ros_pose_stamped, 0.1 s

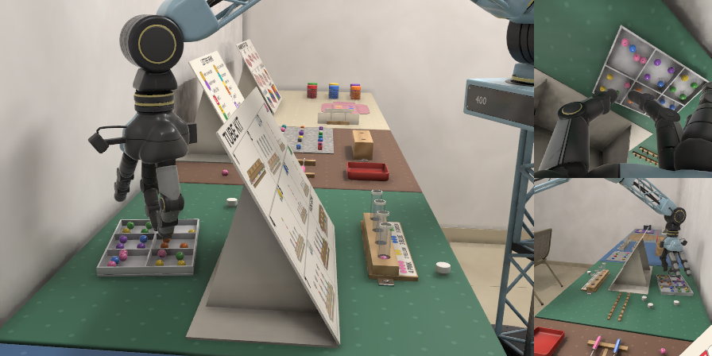R 913 131 73, -2 0 -100, 17 -99 -1, 16, tips 0 -21 176, 30 125 156, 0 18 178, -30 125 157. Base. Camera 1054 1055 402, -31 -91 -27, -95 32 1
pose: {position: {x: 0.9130, y: 0.1313, z: 0.0726}, orientation: {x: -0.996, y: -0.085, z: 0.010, w: 0.002}}
gripper: {position: 0.0158}
thumb: {thumb_x: 0.0000, thumb_y: -0.0207, thumb_z: 0.1757}
index: {index_x: 0.0303, index_y: 0.1251, index_z: 0.1564}
middle: {middle_x: 0.0000, middle_y: 0.0184, middle_z: 0.1783}
ring: {ring_x: -0.0303, ring_y: 0.1246, ring_z: 0.1569}
base: {forward: 0.0000, left: 0.0000, turn_left: 0.000}

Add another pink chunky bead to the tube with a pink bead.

pose: {position: {x: 0.9131, y: 0.1304, z: 0.0583}, orientation: {x: -0.996, y: -0.084, z: 0.005, w: 0.003}}
gripper: {position: 0.0155}
thumb: {thumb_x: 0.0000, thumb_y: -0.0204, thumb_z: 0.1757}
index: {index_x: 0.0303, index_y: 0.1252, index_z: 0.1564}
middle: {middle_x: 0.0000, middle_y: 0.0185, middle_z: 0.1783}
ring: {ring_x: -0.0303, ring_y: 0.1249, ring_z: 0.1574}
base: {forward: 0.0002, left: 0.0000, turn_left: 0.000}
